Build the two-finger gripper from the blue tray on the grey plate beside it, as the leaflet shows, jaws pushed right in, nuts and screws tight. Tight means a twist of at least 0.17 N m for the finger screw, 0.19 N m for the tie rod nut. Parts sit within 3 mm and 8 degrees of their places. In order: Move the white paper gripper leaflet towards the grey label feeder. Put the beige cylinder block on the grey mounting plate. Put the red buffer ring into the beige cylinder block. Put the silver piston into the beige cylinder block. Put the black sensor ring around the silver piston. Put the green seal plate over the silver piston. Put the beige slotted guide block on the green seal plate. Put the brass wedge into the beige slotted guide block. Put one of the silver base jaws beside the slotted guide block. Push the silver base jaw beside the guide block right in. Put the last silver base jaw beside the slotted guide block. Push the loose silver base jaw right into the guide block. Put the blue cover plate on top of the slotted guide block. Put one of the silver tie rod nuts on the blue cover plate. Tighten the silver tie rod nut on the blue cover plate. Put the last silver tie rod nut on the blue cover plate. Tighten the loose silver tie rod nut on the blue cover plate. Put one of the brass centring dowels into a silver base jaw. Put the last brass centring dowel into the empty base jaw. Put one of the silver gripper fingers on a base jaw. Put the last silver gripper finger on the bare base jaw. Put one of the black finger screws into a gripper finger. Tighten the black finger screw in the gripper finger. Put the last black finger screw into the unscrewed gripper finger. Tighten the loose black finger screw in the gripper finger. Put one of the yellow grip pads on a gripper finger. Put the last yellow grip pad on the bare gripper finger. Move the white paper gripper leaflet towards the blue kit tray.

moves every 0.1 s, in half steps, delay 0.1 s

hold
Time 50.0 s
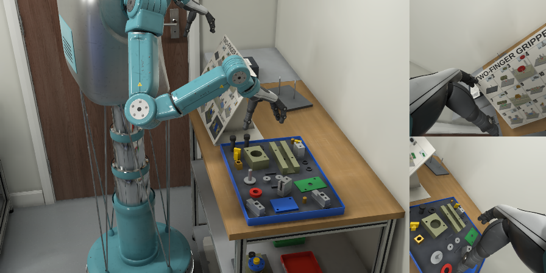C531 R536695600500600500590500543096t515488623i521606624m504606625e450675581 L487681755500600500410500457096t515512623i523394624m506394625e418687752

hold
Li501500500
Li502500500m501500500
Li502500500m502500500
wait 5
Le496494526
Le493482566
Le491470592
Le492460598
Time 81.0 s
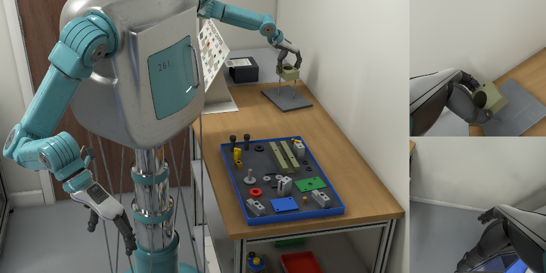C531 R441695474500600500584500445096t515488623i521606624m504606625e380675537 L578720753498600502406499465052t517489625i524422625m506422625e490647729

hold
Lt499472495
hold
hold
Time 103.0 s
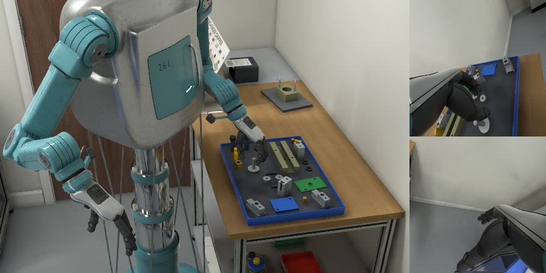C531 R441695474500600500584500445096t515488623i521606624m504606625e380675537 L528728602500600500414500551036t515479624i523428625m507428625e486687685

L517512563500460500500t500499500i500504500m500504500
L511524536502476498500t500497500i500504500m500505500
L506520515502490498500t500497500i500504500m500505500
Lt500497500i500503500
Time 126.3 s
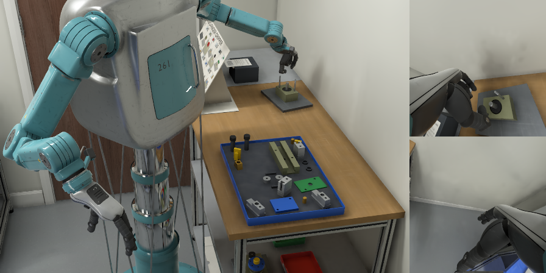C531 R441695474500600500584500445096t515488623i521606624m504606625e380675537 L578722753501600499438499421026t516482607i516426608m507456574e494647729

hold
hold
Li500499500
Lt501501503i500496505m499500504
Lt503509512i501487514m499495522
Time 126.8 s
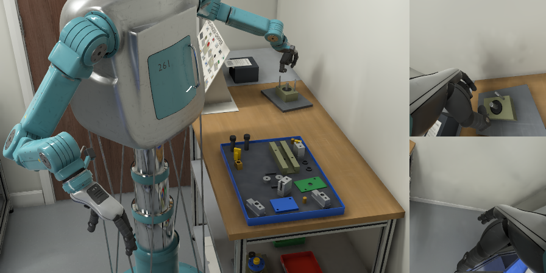C531 R441695474500600500584500445096t515488623i521606624m504606625e380675537 L578722753501600499438499421027t516482608i516424609m506457575e494647729

Lt502519516i503477516m498473543
Lt498526512i505477509m499448544
Lt498521504i505488502m500445526
Lt499510500i505496501m503467507
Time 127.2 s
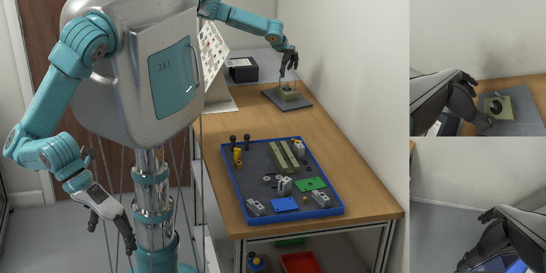C531 R441695474500600500584500445096t515488623i521606624m504606625e380675537 L578722753501600499438499421089t516508624i521398625m504410626e494647729

Lt499504499i503496500m502484500
hold
hold
L500490484500504500500t500493501i500502501m500502500
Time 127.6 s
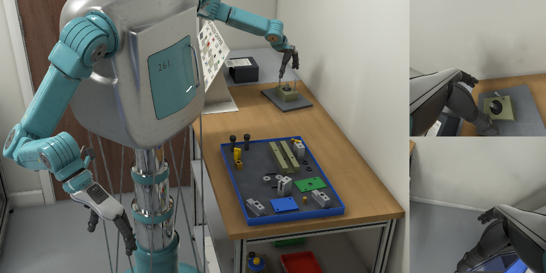C531 R441695474500600500584500445096t515488623i521606624m504606625e380675537 L578722753501600499438499421096t515512623i524395625m506394626e494647729

L499482464500506500500t500488501i500507500m500509499e482508497
L499488429500512500500t500485501i500512501m500511500e477524490
L501500399500516500500t500488500i500512500m500511500
L502506381500522500500t500495500i500510500m500511500
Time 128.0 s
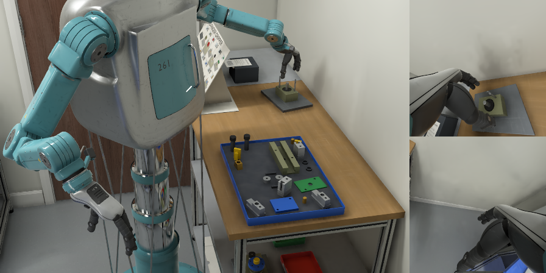C531 R441695474500600500584500445096t515488623i521606624m504606625e380675537 L578720742501600499433500425078t515498625i523406626m506404625e491649728

L502506377500524500500t500497500i500504500m500505500
L500508377500528500500i500499500m500500499e509512491
L501508375500530500500t500494500i501500500m500500499e517510492
L501508375500534502500t500499500i500501500m500503500e524512491
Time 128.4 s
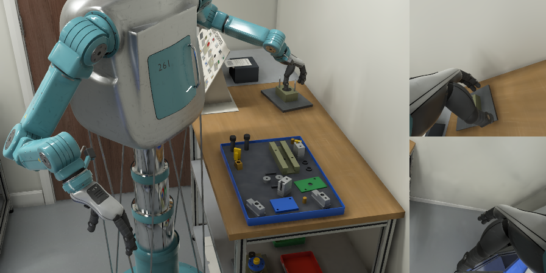C531 R441695474500600500584500445096t515488623i521606624m504606625e380675537 L578722713501600500419501441067t516493624i524411626m506410625e492654725

L501510375498536502500t500498500i500501500m500502501e528514488
L500510377498538500500t500502500i500502500m500502501e532512487
L500510377500542500500
L500510377500546502500
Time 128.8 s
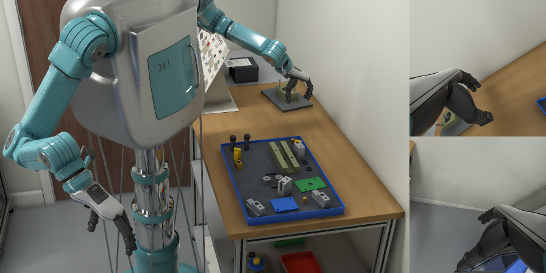C531 R441695474500600500584500445096t515488623i521606624m504606625e380675537 L578724686500600500406500466064t515492624i524413626m506413626e499657722

L502508377498548502500
L502510377498550500500
L500512377498554500500
L500512377498556500500
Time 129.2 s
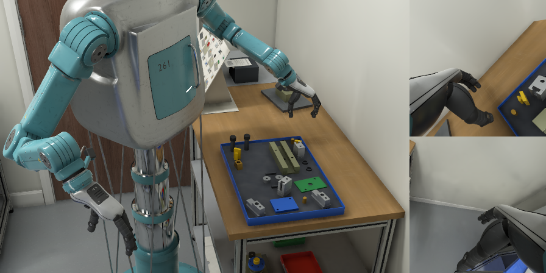C531 R441695474500600500584500445096t515488623i521606624m504606625e380675537 L579726663500600500400500497064t515493624i524413626m506413626e506660718

L503512375498558500500
L503512375500562500500
L500512377500566500500
L500512377498568502500
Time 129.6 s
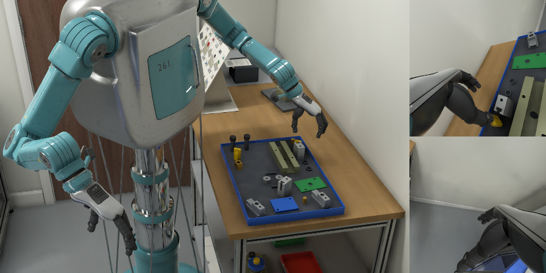C531 R441695474500600500584500445096t515488623i521606624m504606625e380675537 L579729634500600501411500545064t515493624i524413626m506413626e519666706

L500514377498570502500
L502514379498572502500
L501514383498572500500
L504518395498564500500
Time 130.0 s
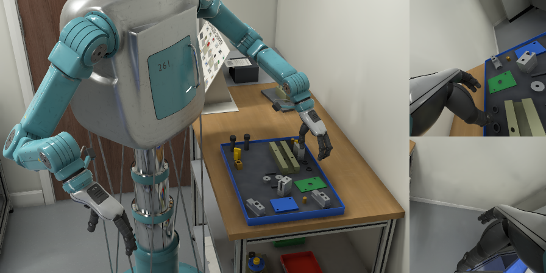C531 R441695474500600500584500445096t515488623i521606624m504606625e380675537 L579731612500600501440499580064t515493624i524413626m506413626e529667694

L503526413498554500500
L502534448498534500500
L499538480
L498526498
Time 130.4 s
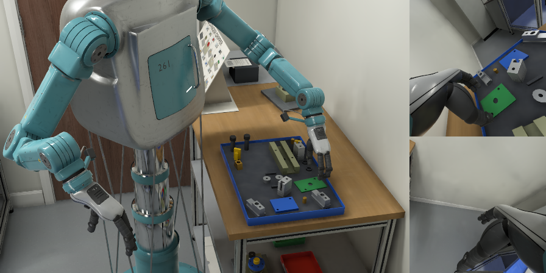C531 R441695474500600500584500445096t515488623i521606624m504606625e380675537 L580737597500600501469499595064t515493624i524413626m506413626e537667678

hold
hold
hold
L500520500
L500538500
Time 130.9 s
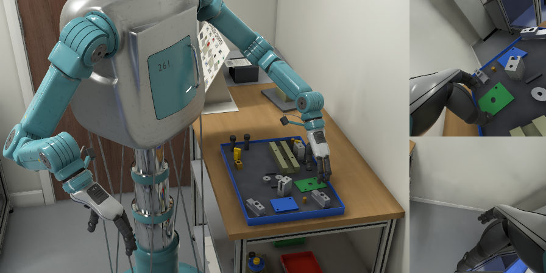C531 R441695474500600500584500445096t515488623i521606624m504606625e380675537 L579739597500600500469500595064t515493624i524413626m506413626e537668677

L498542500
L498532498
L500520500
L500508500
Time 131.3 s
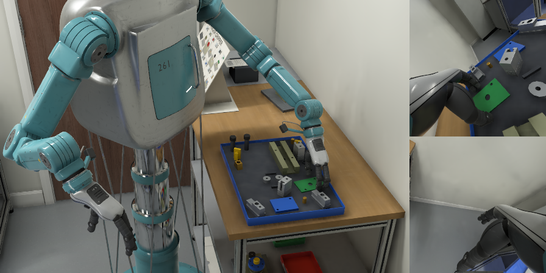C531 R441695474500600500584500445096t515488623i521606624m504606625e380675537 L579747596500600500469500595064t515493624i524413626m506414625e535671673

L500504502500500502500m500499500
hold
hold
L500502502m500498500
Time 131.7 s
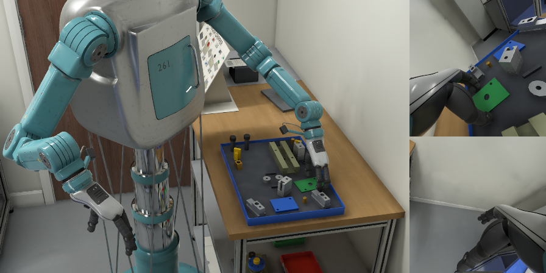C531 R441695474500600500584500445096t515488623i521606624m504606625e380675537 L579748596500600500469500595064t515493624i524413626m506414625e535671673

L500498502t499501500
hold
hold
Lm500501500
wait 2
Lt500495500i500504500m500505500
hold
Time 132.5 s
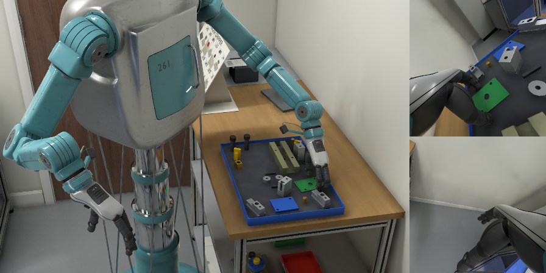C531 R441695474500600500584500445096t515488623i521606624m504606625e380675537 L579747597500600500469500595063t515493624i524414626m506414625e535671673

Li500504500m500505500
Lt500496500i500505500m500505500
Lt500496500i500505500m500505500
Lt500496500i500505500m500505500
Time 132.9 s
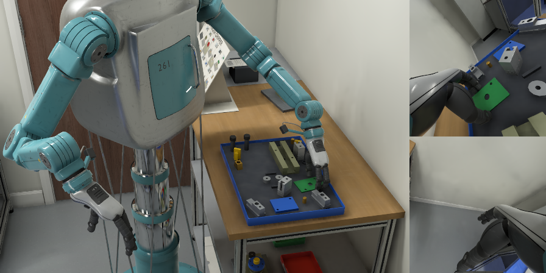C531 R441695474500600500584500445096t515488623i521606624m504606625e380675537 L579747596500600500469500595053t515488624i524420626m506420625e535671673

Lt500501500i500505500m500501500
Lt500497500i500501500
Lt501494499i500502499m500502499
hold
L500498500t501493500i500504500m500504500
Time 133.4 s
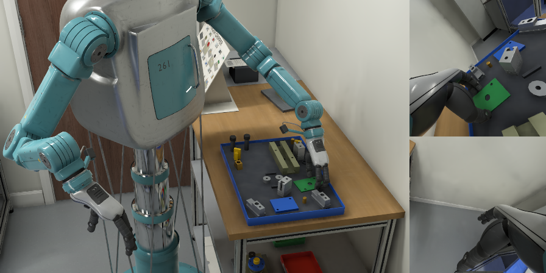C531 R441695474500600500584500445096t515488623i521606624m504606625e380675537 L579747597500600500469500595046t515484624i524424625m506423624e535670673

L500496500t500494500m500504500
L500484500t500493500i499504500m500504500
L500468500t500493499i499504499m500505499
L500458500t500492499
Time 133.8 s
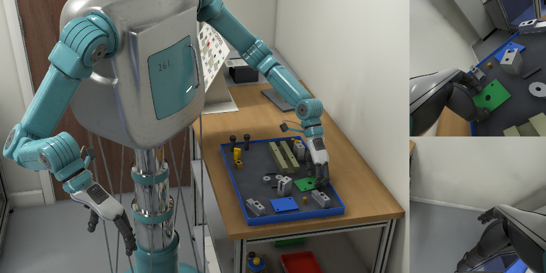C531 R441695474500600500584500445096t515488623i521606624m504606625e380675537 L579745597500600500469500595041t515481624i523427625m506424625e536670674

L500458500
L500468498
hold
Lt500493499i500504500m500506499
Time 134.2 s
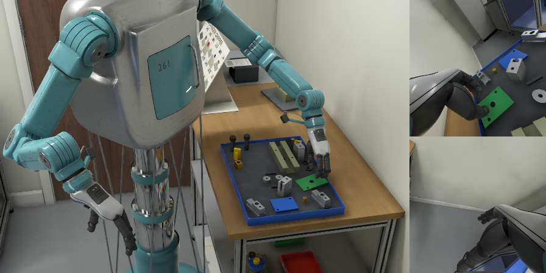C531 R441695474500600500584500445096t515488623i521606624m504606625e380675537 L579737596500600500469500595032t515475624i523429624m506428624e537668677

hold
Lt500500501i501501501m500502501
Lt500500501i501502501m500502501
Lt500499501i501503501m500503501
Lt500497500i500505500m500504500
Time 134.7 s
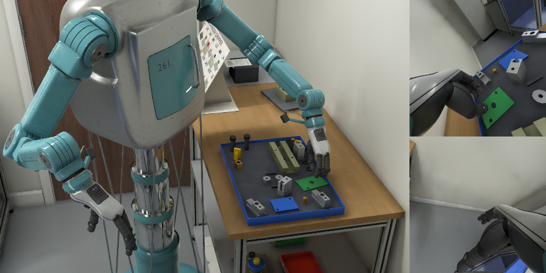C531 R441695474500600500584500445096t515488623i521606624m504606625e380675537 L579737596500600500469500595025t515472624i524432625m506432625e537668677

Lt500496500i500506500m500504500
Li500506500m500504500
Lt500497500i500506500m500504500
Lt500497500i500506499m500504500
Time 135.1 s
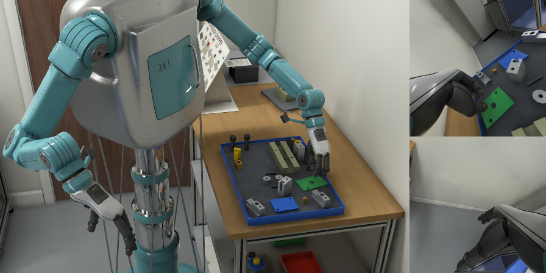C531 R441695474500600500584500445096t515488623i521606624m504606625e380675537 L579737596500600500469500595014t516468624i524440626m506438625e537668677

Lt500497500i500506499m500504500
Lt500497500i500505500m500504500
Lt499496500i500504500m500504500
Lt499496500i500504500m500504500
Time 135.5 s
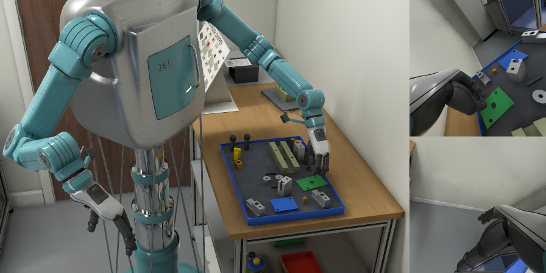C531 R441695474500600500584500445096t515488623i521606624m504606625e380675537 L579737596500600500469500595006t516465624i524446625m506442625e537668677

Lt500503500i500495500m500496500
L498502502500498500500t500510500i501485501m500490500
L498502502500496500500t500515500i501482500m500484500
L498502502500496500500t500517500i500483500m500483500
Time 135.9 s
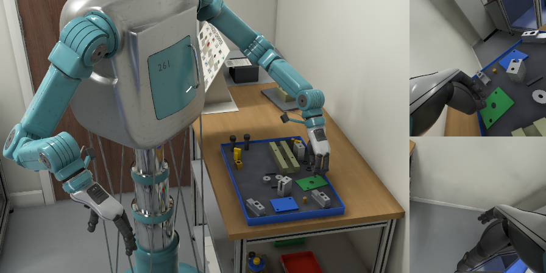C531 R441695474500600500584500445096t515488623i521606624m504606625e380675537 L579737596500600500468500595010t515466624i525443626m506440625e537668678

L496504501500496500500t500518500i499482499m500482500
L495504503500496500500t500517500i499482500m500484500
L496504501500494500500i499488500
L498502502
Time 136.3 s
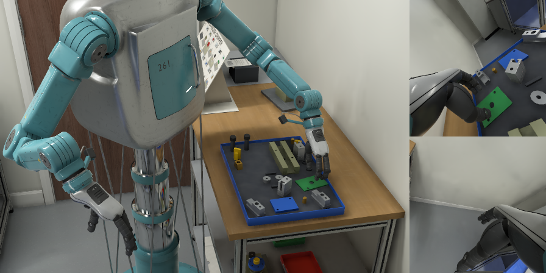C531 R441695474500600500584500445096t515488623i521606624m504606625e380675537 L578738597500600500465500594058t515490624i524416625m506416625e536669678

L498502502500496500500
L497504504500494500500
L496506501
L496516499500498500500
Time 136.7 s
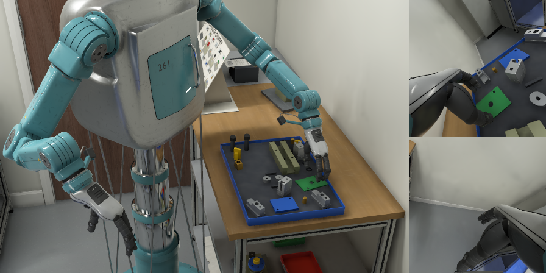C531 R441695474500600500584500445096t515488623i521606624m504606625e380675537 L578739598500600500461500592065t515493624i524414625m506414625e535669679

L500526500
L500532500
L500530502
L500526500
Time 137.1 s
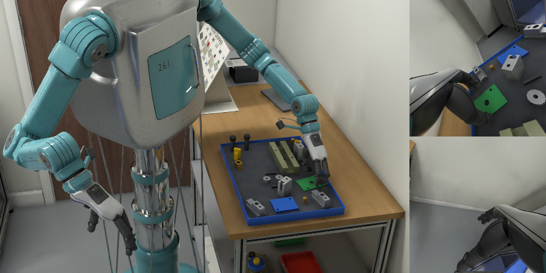C531 R441695474500600500584500445096t515488623i521606624m504606625e380675537 L578743597500600500461500592065t515493624i524414625m506414625e534671677

L500522500
L500512500
L500504500
hold
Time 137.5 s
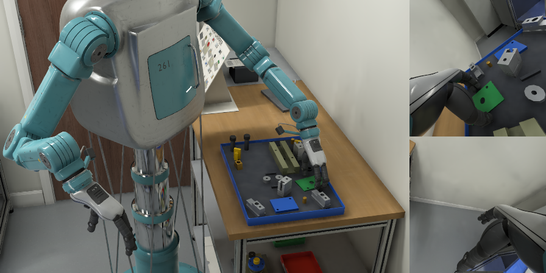C531 R441695474500600500584500445096t515488623i521606624m504606625e380675537 L578748597500600500461500592064t515493624i524414625m506414625e533672675

Lm500499501
hold
hold
L500502502m500498501
L500500502
hold
L500500500m500498500
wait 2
Lt500494500i500505500m500505500
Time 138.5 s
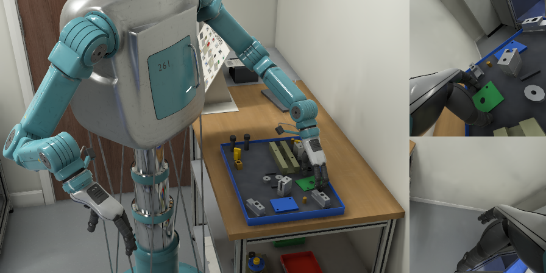C531 R441695474500600500584500445096t515488623i521606624m504606625e380675537 L578747597500600500461500592065t515493624i524414625m506413626e533672676

hold
Li500505500m500505500
Lt500496500i500505500m500505500
Lt500496500i500505500m500505500
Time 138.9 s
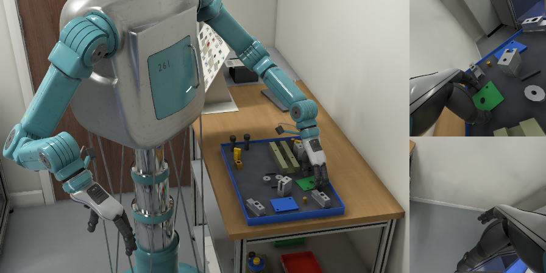C531 R441695474500600500584500445096t515488623i521606624m504606625e380675537 L578747597500600500461500592054t515488624i524420625m506418626e533672675

Lt500496500i500505500m500505500
Lt500501500i500501500m500501500
Lt500496500i500501500m500501500
Lt501494500i500502500m500503499
hold
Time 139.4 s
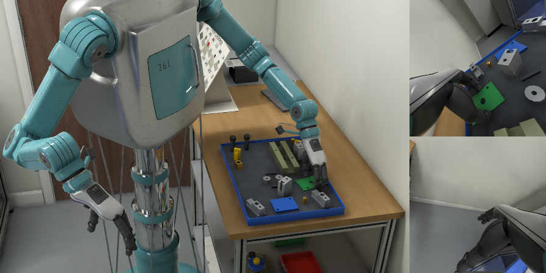C531 R441695474500600500584500445096t515488623i521606624m504606625e380675537 L578747597500600500461500592049t515486625i524422626m506422625e533672675

Lt500493499i500504499m500504499
L500500500
L500498502t500493499i500504499m500504499
L500496502t501494500i500504500m500504500
L500494500t501493499m500505499
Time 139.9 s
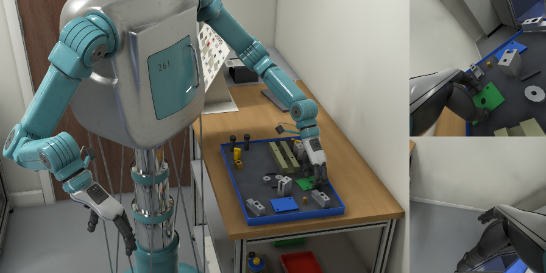C531 R441695474500600500584500445096t515488623i521606624m504606625e380675537 L577747598500600500461500592042t515482624i524426625m506424625e533672676

L500492498t501492499i499504500
Lt501491499m500505499
L502496500
hold
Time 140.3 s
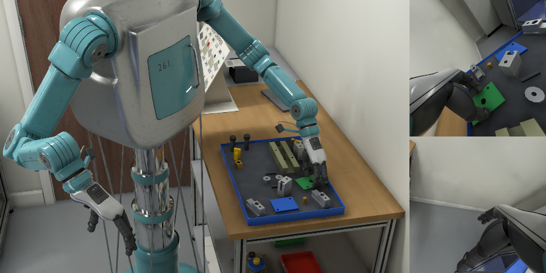C531 R441695474500600500584500445096t515488623i521606624m504606625e380675537 L577746597500600500461500592041t515482624i523426625m506424625e533671676

L500498500
hold
hold
hold
L500496500
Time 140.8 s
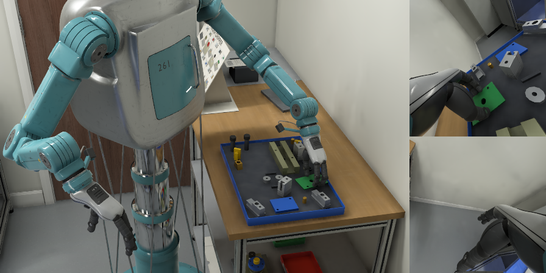C531 R441695474500600500584500445096t515488623i521606624m504606625e380675537 L578745598500600500461500592041t515481624i523427625m506424625e534671676

L500490500
L500476500
L500462500
L500456500
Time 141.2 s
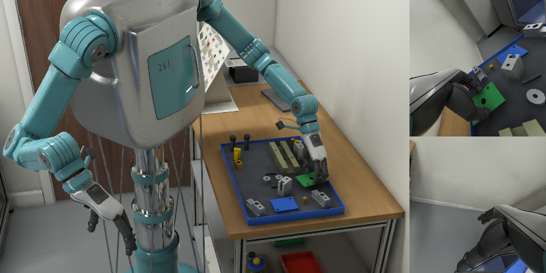C531 R441695474500600500584500445096t515488623i521606624m504606625e380675537 L578741597500600500461500592041t515481624i523427625m506424625e534670679

L500462500
L500478500
hold
hold
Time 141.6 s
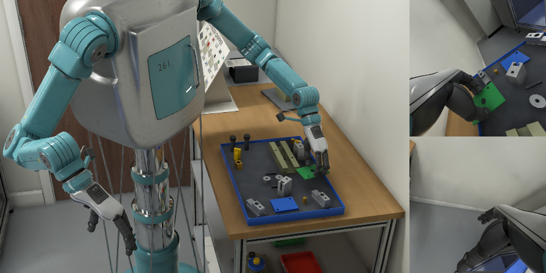C531 R441695474500600500584500445096t515488623i521606624m504606625e380675537 L578735598500600500461500592041t515481624i523427625m506424625e535669680

hold
Le494506497
L500498498e481518493
Le472530488
Le466532485
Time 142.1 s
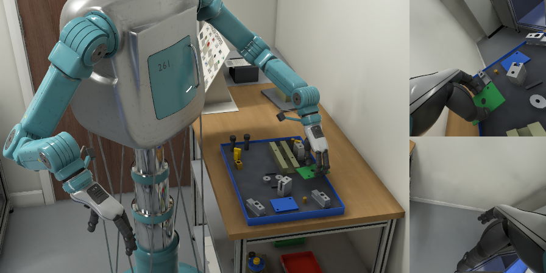C531 R441695474500600500584500445096t515488623i521606624m504606625e380675537 L578735597500600500461500592041t515481624i523426625m506424625e532672679

Le464532482
Le465530479
hold
Le487510492
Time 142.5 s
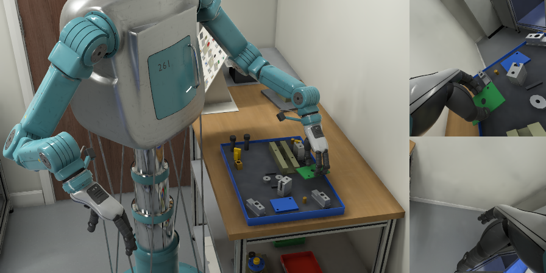C531 R441695474500600500584500445096t515488623i521606624m504606625e380675537 L578735597500600500461500592041t515481624i523426625m506424625e526677675

hold
L500500500
L500500500
hold
L497496504500498500500
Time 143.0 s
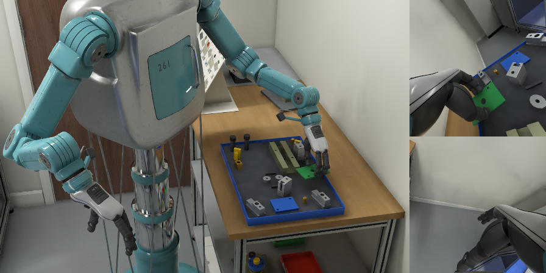C531 R441695474500600500584500445096t515488623i521606624m504606625e380675537 L578735597500600500461500592041t515481624i523426625m506424625e525678675

L493484519500494500500
L486476540500488500500
L475480569500482500500
L469486588500476500500
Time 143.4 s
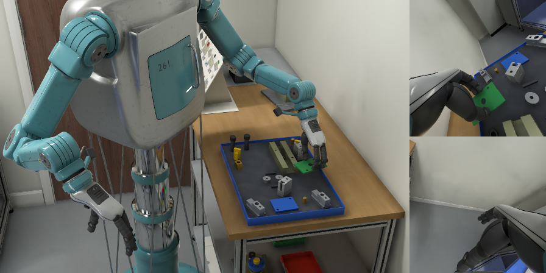C531 R441695474500600500584500445096t515488623i521606624m504606625e380675537 L575732606500600500453500588041t515481624i523426625m506424625e521678684

L465490596500472500500
L467492596500472500500
L471492597500472502500
L475492599502472502500
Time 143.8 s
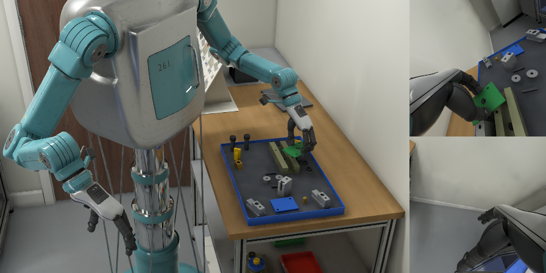C531 R441695474500600500584500445096t515488623i521606624m504606625e380675537 L568729626500600499436500577041t515481624i523427625m506424625e508675702

L477492600502472500500
L479492600500472500500
L483492601500470500500e430472548
L485492601502470500500e432472538
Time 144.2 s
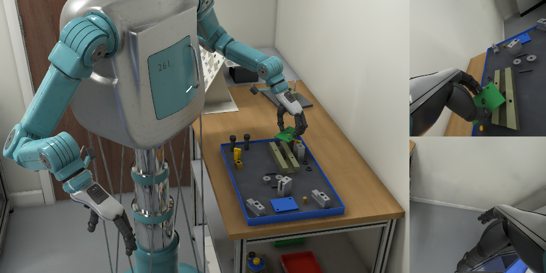C531 R441695474500600500584500445096t515488623i521606624m504606625e380675537 L563727647500600499421500562041t515481624i523427625m506424625e495668714

L487492601502470500500e436470533
L491492602500472500500e441468530
L495494602500472500500
L499494603502470502500
